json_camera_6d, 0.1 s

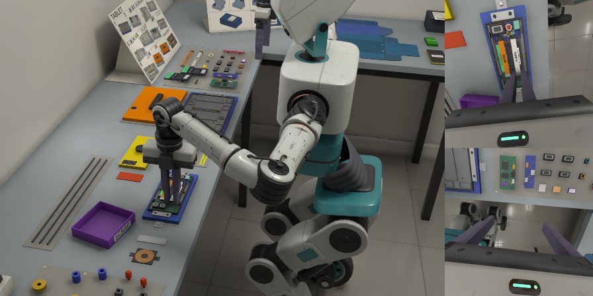R 150 -370 2002, -2 84 54, 26 -51 82, 128. L -133 134 1410, -2 85 53, 98 12 -16, 13. Base. Camera 1726, 2 -84 -54
{"right": {"position": [0.150, -0.370, 2.002], "rotation": [-0.964, -0.156, 0.215, 0.265, -0.515, 0.815], "gripper": 0.128}, "left": {"position": [-0.133, 0.134, 1.410], "rotation": [0.202, -0.517, 0.832, 0.979, 0.123, -0.162], "gripper": 0.013}, "base": [0.000, 0.000, 0.000]}

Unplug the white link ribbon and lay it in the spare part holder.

{"right": {"position": [0.150, -0.370, 2.002], "rotation": [-0.964, -0.156, 0.215, 0.265, -0.515, 0.815], "gripper": 0.128}, "left": {"position": [-0.133, 0.130, 1.408], "rotation": [0.202, -0.517, 0.832, 0.979, 0.124, -0.161], "gripper": 0.000}, "base": [0.000, 0.000, 0.000]}
